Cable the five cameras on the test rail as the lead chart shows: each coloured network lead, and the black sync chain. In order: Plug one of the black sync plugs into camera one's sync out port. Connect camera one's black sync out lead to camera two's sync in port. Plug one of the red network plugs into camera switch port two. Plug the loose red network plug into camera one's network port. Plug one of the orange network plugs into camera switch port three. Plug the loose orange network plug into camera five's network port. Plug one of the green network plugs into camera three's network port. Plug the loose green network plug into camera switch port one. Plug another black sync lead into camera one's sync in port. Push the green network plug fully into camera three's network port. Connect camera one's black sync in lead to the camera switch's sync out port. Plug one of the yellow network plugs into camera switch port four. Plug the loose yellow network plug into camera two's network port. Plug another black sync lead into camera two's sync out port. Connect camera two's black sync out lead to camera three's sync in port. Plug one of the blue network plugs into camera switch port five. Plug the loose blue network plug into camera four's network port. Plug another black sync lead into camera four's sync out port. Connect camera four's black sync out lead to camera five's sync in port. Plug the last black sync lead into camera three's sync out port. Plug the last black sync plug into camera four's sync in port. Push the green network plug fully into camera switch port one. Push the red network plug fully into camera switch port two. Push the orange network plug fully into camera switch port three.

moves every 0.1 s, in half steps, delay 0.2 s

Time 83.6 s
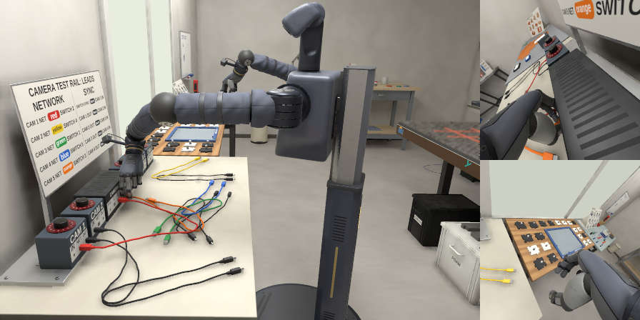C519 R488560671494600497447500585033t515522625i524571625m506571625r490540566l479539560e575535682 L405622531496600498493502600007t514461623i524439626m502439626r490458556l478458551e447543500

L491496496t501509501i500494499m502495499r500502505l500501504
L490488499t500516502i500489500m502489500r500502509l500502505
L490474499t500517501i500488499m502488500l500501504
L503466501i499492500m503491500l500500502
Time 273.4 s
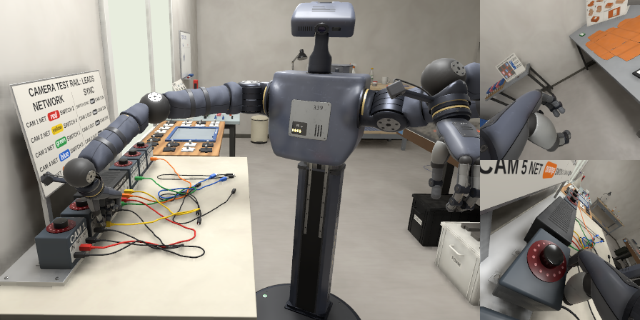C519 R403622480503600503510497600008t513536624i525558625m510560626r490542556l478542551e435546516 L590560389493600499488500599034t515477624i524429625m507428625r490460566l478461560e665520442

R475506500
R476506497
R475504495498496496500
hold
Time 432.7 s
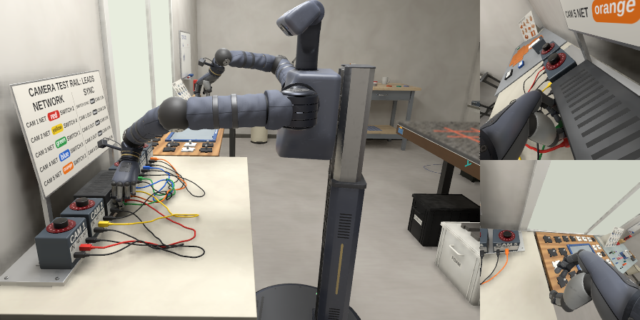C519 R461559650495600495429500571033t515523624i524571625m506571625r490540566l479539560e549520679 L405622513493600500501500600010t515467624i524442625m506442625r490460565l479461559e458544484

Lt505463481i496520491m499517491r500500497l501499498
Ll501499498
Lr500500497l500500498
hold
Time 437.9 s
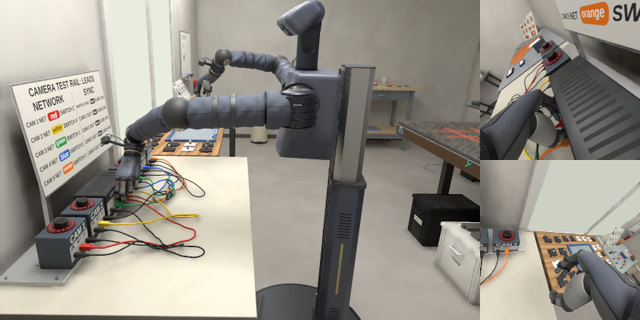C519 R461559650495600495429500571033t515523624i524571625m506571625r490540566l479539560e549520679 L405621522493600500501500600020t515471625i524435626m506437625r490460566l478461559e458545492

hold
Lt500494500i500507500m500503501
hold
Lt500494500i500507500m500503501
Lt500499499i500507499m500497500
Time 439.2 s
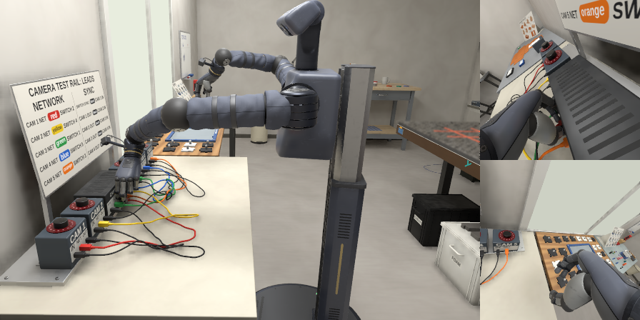C519 R461559650495600495429500571033t515523624i524571625m506571625r490540566l479539560e549520679 L405622522493600500501500600008t515465624i525442626m506442624r490460562l479461556e458545492

Lm499517491r500499497l500500498
L497502499
L494502501i494520491r500499498l500499498
L488502502501498502500
L484502504500496500500t505463481m504514493r499499498
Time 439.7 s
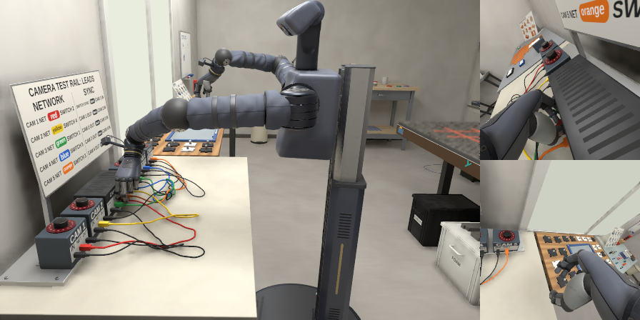C519 R461559650495600495429500571033t515523624i524571625m506571625r490540566l479539560e549520679 L405622522493600500501500600006t515464624i526442626m502444623r490459558l479460553e458546492

L481502503
L479504502501498502500
L478504501i504523490r500498499l500499499
L476504502
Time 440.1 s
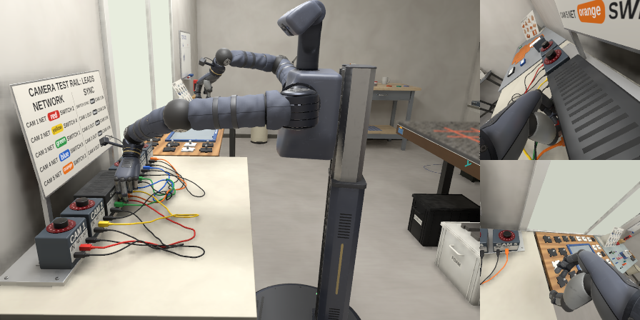C519 R461559650495600495429500571033t515523624i524571625m506571625r490540566l479539560e549520679 L404622523494600499499501600006t514463623i516440626m500443624r490458556l478459552e458547495

hold
hold
hold
L488502495t506469484i504523491m505516492r500500501l501501501
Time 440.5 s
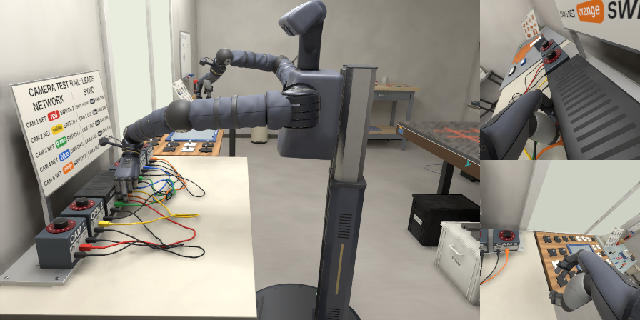C519 R462558650495600495429500571033t515523624i524571625m506571625r490540566l479539560e549520679 L404622523495600499498501600007t513462623i516439626m500441624r490457556l478458551e459548497

L498498492t504484493i505513495m505509495r500500503l500500502
L498494492t501503500i506500499m504498500r500502507l501503505
L494488494t499510501i503495499m501493501r500503508l501502504
L494474497t498510501i502494500m501491502l500501503
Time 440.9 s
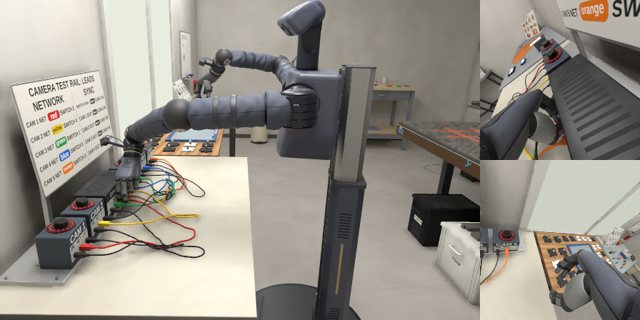C519 R461559651495600495430500571033t515523624i524571625m506571625r490540566l479539560e549520679 L405622522494600500498500600008t517463624i521440626m504442624r490457557l478458552e458546494

L500464500t498509501m502492501l500500502
L516456500t499503500m502498500r500500502
L532448501l500500502
L545440512t500498500
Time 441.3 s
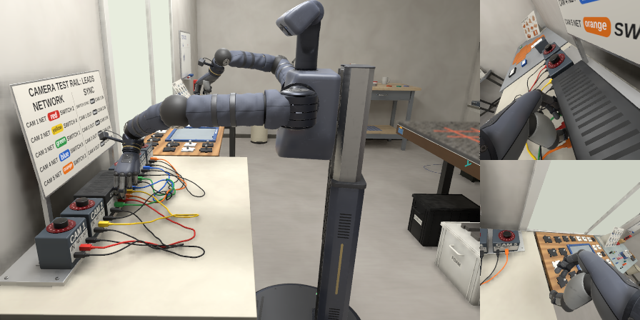C519 R460559650495600495430500571033t515523624i524571625m506571625r490540566l479539560e549520679 L405617522493600500498500600026t515474625i524434625m506433626r490460565l478460556e458543492

L553442526500502500500i500501500m500501500l500500502
L537464539501504497500
L517496543499504498500
L503524530l501501501
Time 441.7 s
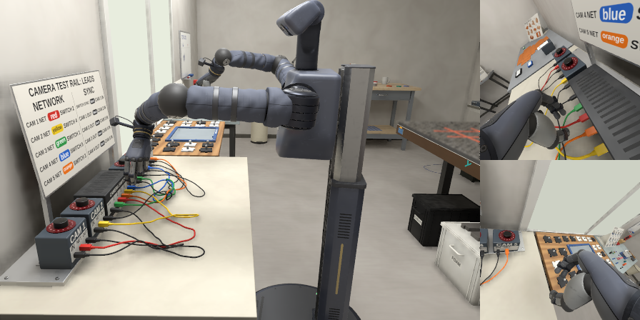C519 R461559650495600495429500571033t515523624i524571625m506571625r490540566l479539560e549520679 L414605526492600500500500600024t515472625i524434626m507434625r490460566l478460559e458535487

L499538512
L500536500
L501526497
hold
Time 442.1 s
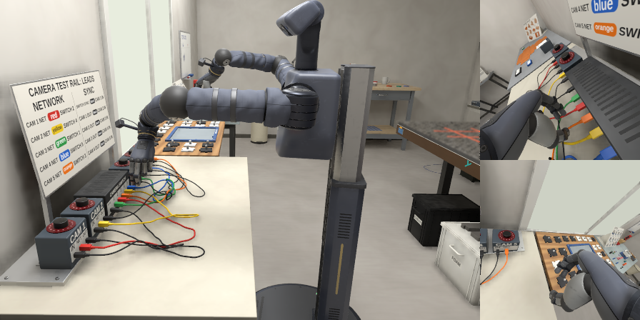C519 R461559651495600495429500571033t515523624i524571625m506571625r490540566l479539560e549520679 L415610531493600500501500600023t515472625i524435626m507434625r490460566l479461560e458537492

L500504500
hold
hold
hold
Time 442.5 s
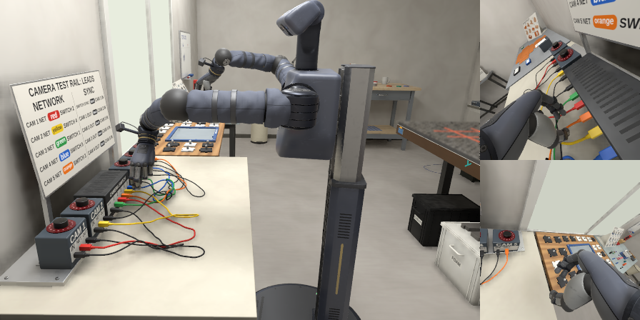C519 R461559650495600495429500571033t515523624i524571625m506571625r490540566l479539560e549520679 L415612531493600500501500600023t515472625i524435626m507434625r490460566l479461560e458539492

hold
L472508499t500499500i500501500m500501500
L448520501
L453528501
L469532501
L484530500
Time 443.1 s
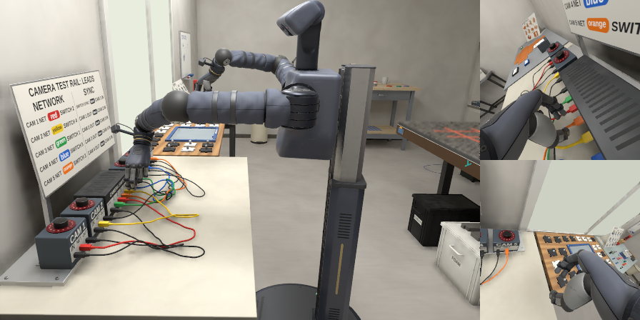C519 R461559650495600495429500571033t515523624i524571625m506571625r490540566l479539560e549520679 L410614530493600500501500600022t515472625i524435626m506435625r490460566l479461560e458541496

L493526499
L497518499
L500514500
hold
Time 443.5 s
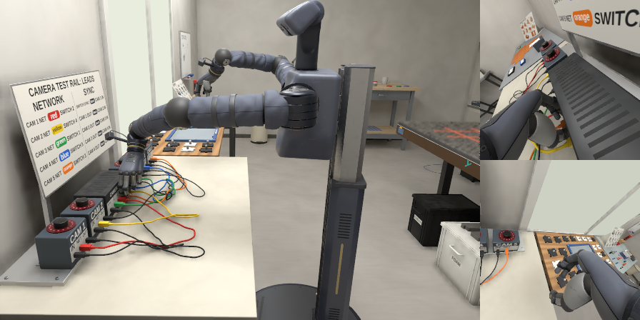C519 R461559650495600495429500571033t515523624i524571625m506571625r490540566l479539560e549520679 L405620531493600500501500600021t515471625i524436626m506435625r490460566l479461560e459546500

hold
Lm500497501
hold
Lt500495500i500505500m500502501
Lt500494500m500503501
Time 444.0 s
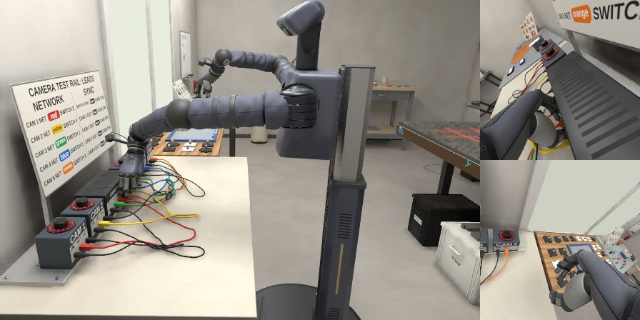C519 R461559650495600495429500571033t515523624i524571625m506571625r490540566l479539560e549520679 L405622531493600499501501600020t515471625i524436626m506437624r490460566l479461560e459547501

Lt500494500i500506500m500503501
Lt500494500i500506500m500498501
Lt500499499m500497500
Lt502484494i498507497m500506497r500500499l500500499
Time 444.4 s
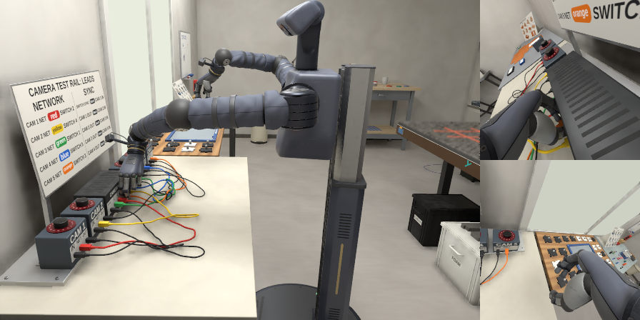C519 R461559650495600495429500571033t515523624i524571625m506571625r490540566l479539560e549520679 L405622531493600499501501600012t515467625i524440626m506440625r490460566l479461560e459547501

Lt503471487i497514494m499514494r500500497l500500497
Lt505461480i496519490m499518491l501500497
Lr500500497
Lr500500497l501499497
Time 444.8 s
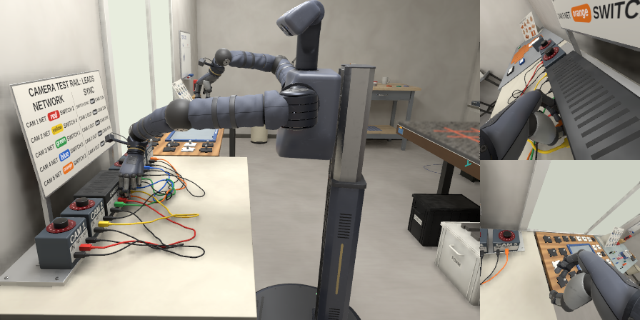C519 R461559650495600495429500571033t515523624i524571625m506571625r490540566l479539560e549520679 L405622531493600500501500600009t515465624i524442626m506441624r490460564l479461558e459547501

Li495518492
Lr500500497
Lr500500497l500500498
L498502501
L494502501r500499497l500500498
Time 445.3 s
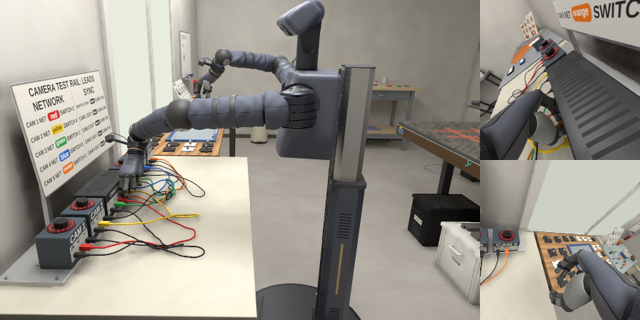C519 R461559650495600495429500571033t515523624i524571625m506571625r490540566l479539560e549520679 L405622531493600500501500600008t515465624i524442625m508441624r490460561l479460555e459547501

L489502501502498499500
L486502503
L482504505501498502500t507464481r499499499l500499499
L480504504501498502500
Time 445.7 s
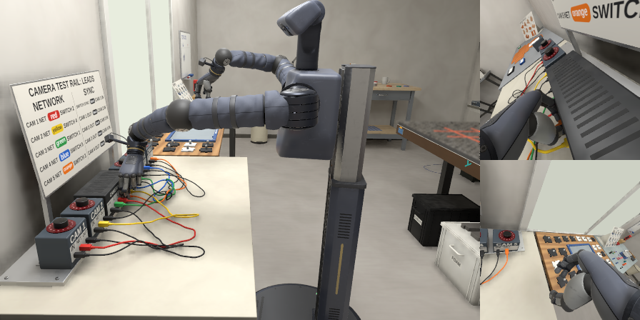C519 R461559650495600495429500571033t515523624i524571625m506571625r490540566l479539560e549520679 L405622531494600500500500600008t514464624i524442625m508441624r491459557l479460552e459548502

L480506504
L478506505t507464481m497517492r500498499l500499499
hold
L480508504
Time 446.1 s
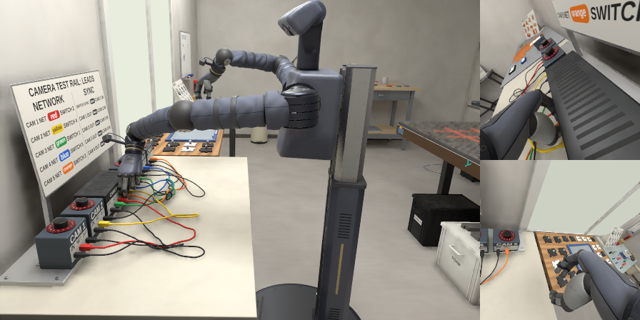C519 R462558650495600495429500571033t515523624i524571625m506571625r490540566l479539560e549520679 L404622531494600499498500600008t513464624i523441625m508441624r490459557l478459551e460549505

hold
hold
hold
R486510474499496498500t500495500i500505500m500505500 L495504498t507472488i498515494m501514494
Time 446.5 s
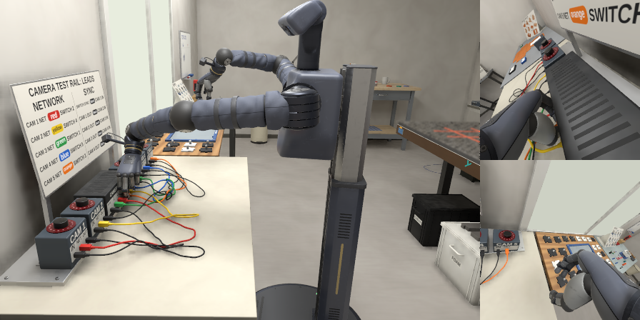C519 R462558650495600495429500571033t515523624i524571625m506571625r490540566l479539560e549520679 L403622531494600499498501600008t510464623i523441625m504440624r490457556l478458551e460550506

R480518442500492500500t500487500i500513500m500513500 L504502495t502490497i500505498m501505498
R476520422500478500500t500481500i500519500m500519500 L504498495t499501500i500499500m500499500
R480518413500464500500 L504490498t499502500i500498500m499498500
R485518413500456500500 L505476497t499502499i499497500m499496500
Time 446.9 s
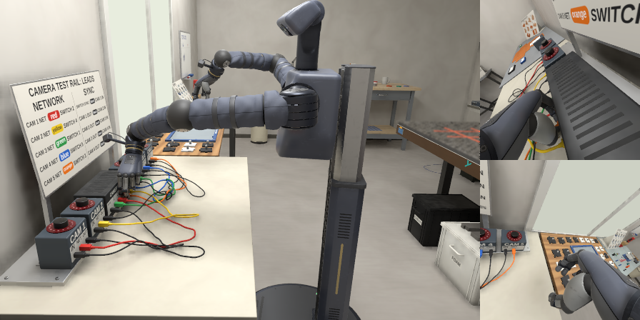C519 R458561640495600495424500565056t515512624i524582625m506583625r490540566l479539560e544518677 L404622531493600500499500600010t511465624i523440625m505440625r490457556l478458551e459548502

R486518415500452500500e468486488 L508464498t500503499i500496500m499496500
R484518415500450500500e467486486 L520454498t502512500i500488500m500488500r500502504l500502504
R484516415498452501500e465490485 L535446497t503520501i501481500m501480501r500501504l500501503
R485518417498456501500e462490484 L553442489500512500500t503526501i501476500m502475501r500502507l501502506e498442442
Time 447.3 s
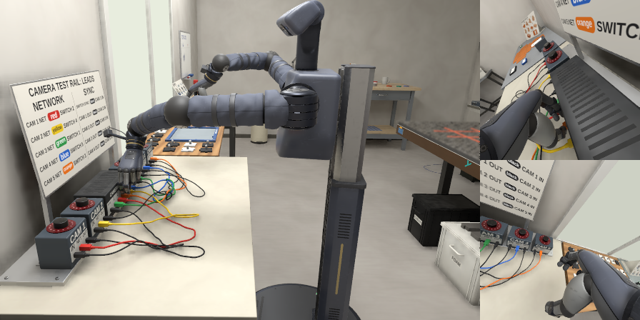C519 R455565624498600494408500540072t515503624i524590625m506591625r490540566l479539560e538516675 L405616531493600500499500600017t511468623i522437626m504436625r490457556l478458551e459545500

R486518419498460501500e456494481 L566446478500524500500t502520500i501481499l500500503
R487516425500472500500e451492476 L560452463500538500500i500489500r500500504l500500503
R486514432500484500500e453488476 L548456454499548498500t501505500i500496500m501497499r500500502l500500502
R488510445498492501500 L540460451499552498500r500500502
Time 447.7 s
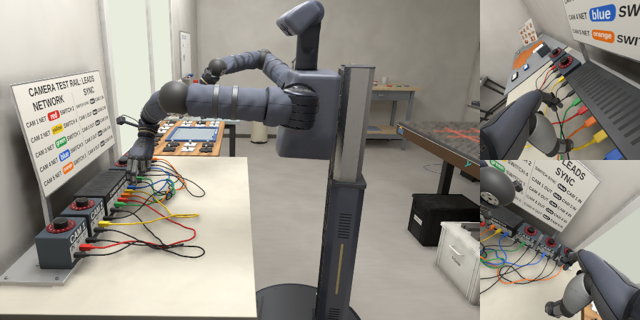C519 R452569606500600493400500510073t515503624i524590625m506591625r490540566l479539560e529514671 L417604528492600501511500599068t514494624i524412625m505410626r490459563l478460556e458533488

R493506461 L536464453501554497500
R497504481 L536464458502556499500r500500502l501500501
L535464459500556500500
L535464459498556501500
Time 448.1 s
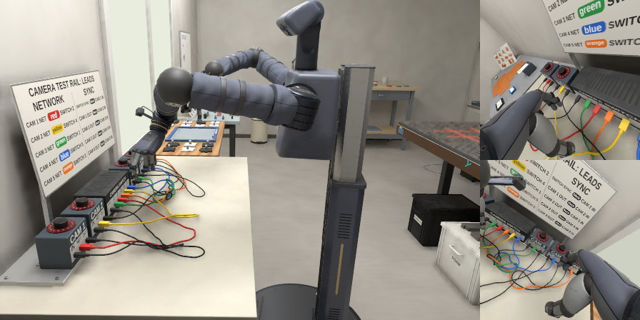C519 R450571595500600493400500504073t515503624i524590625m506591625r490540566l479539560e520512666 L425596517494600504549499587073t515497624i523409626m506409625r490459565l478460558e462523468

L532466458499556498500l500501501
L532466458500556500500
L533464455500556500500
L534462454500554500500
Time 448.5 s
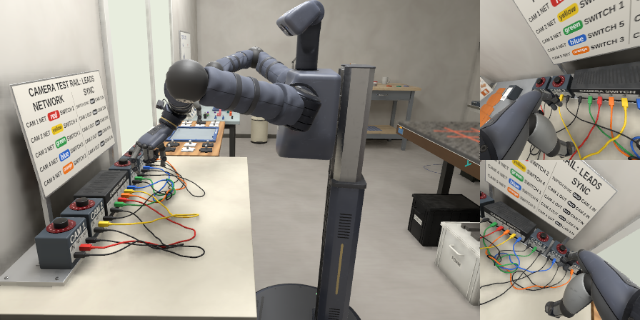C519 R450571595500600492400500504073t515503624i524590625m506591625r490540566l479539560e519512666 L432589509496600506580500560073t515497624i523409626m506409625r490459566l479461559e471518448

L536462453500552500500
L536462453500550500500
L534464454500544500500
L534464457500532500500
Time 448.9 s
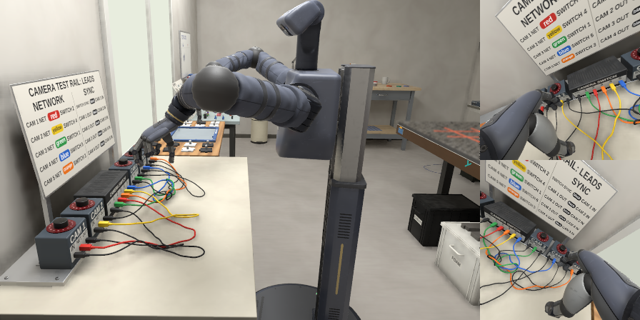C519 R450571595500600492400500504073t515503624i524590625m506591625r490540566l479539560e519512666 L440580499498600507597500523073t515497624i523409626m506409625r490459566l479461560e488520427

L533466460499518498500
L526472468499508498500
L519480476
L509490488
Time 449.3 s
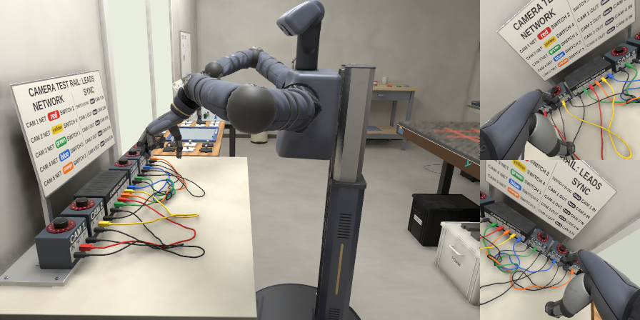C519 R450571595500600493400500504073t515503624i524590625m506591625r490540566l479539560e519512666 L447573490500600507600500503073t515497624i523409626m506409625r490459566l479461560e506527414

L504498495
hold
hold
hold
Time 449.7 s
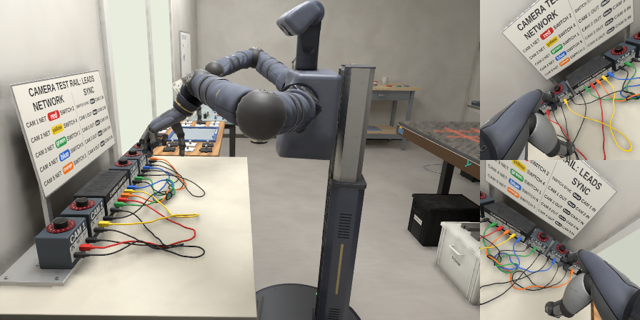C519 R450571595500600493400500504073t515503624i524590625m506591625r490540566l479539560e519512666 L449571487500600507600500503073t515497624i523409626m506409625r490459566l479461560e510530412

hold
hold
hold
hold
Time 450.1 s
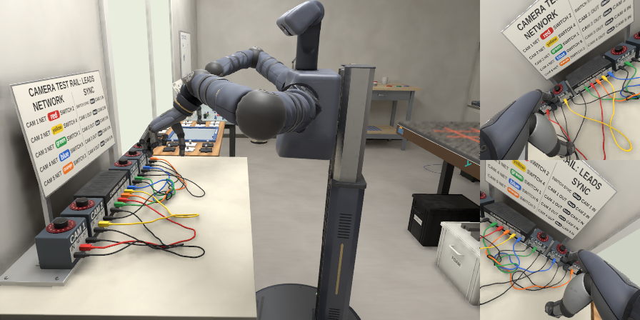C519 R450571595500600493400500504073t515503624i524590625m506591625r490540566l479539560e519512666 L449571487500600507600500503073t515497624i523409626m506409625r490459566l479461560e510529412

hold
hold
hold
hold
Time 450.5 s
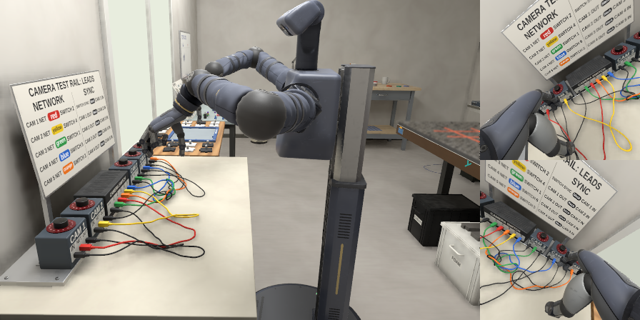C519 R450571595500600493400500504073t515503624i524590625m506591625r490540566l479539560e519512666 L449571487500600507600500503073t515497624i523409626m506409625r490459566l479461560e510529412

done
